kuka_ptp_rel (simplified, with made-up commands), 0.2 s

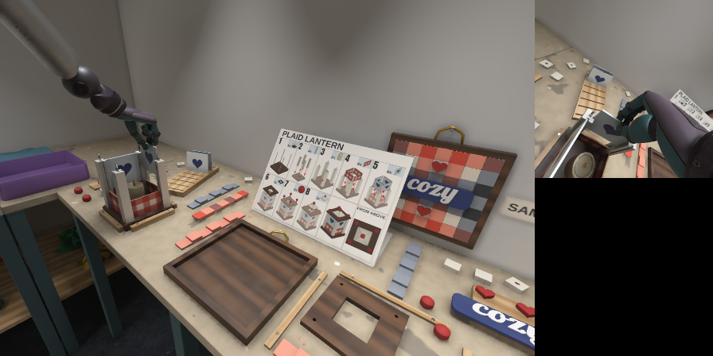R joints -24 28 -4 118 45 -14 -33, 535 149 219, 13 0 -99, 99 8 13, 0, tips 15 40 125, 24 54 125, 6 54 125, -10 43 56, -22 42 51. Torso joints 777. Base. Camera 239 -646 466, 67 62 -41, 69 -72 4

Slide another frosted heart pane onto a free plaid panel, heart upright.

PTP_REL {A1 2.72, A2 3.65, A3 3.18, A4 -0.12, A5 -4.09, A6 -3.66, A7 3.32}
GRIP(0.3)
